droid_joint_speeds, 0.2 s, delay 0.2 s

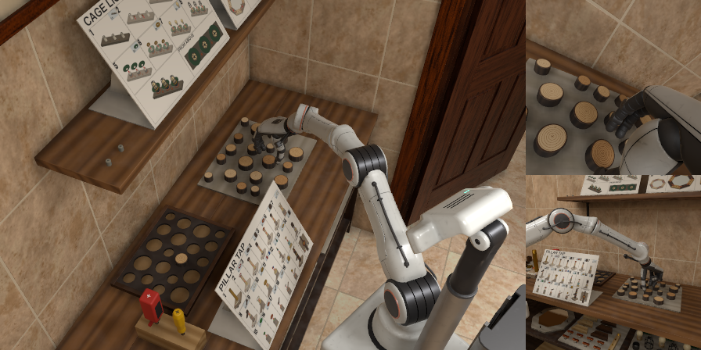R joints 24 58 60 24 36 -59, 844 -257 67, 3 1 -100, 100 4 3, 61, tips 21 25 176, 34 107 178, 9 108 178, -14 57 94, -30 55 85. Torso joints 536. Base. Camera -177 746 1523, 49 -46 -74, -68 -73 1

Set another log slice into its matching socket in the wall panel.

[0.00, 0.06, 0.00, 0.08, -0.06, -0.06, 0.66, 0.001, 0.012, 0.000, 0.000, -0.023, 0.000, 0.000, -0.019, 0.000, 0.000, 0.000, 0.000, 0.000, 0.000, 0.000, 0.001, 0.000, 0.000, 0.00]
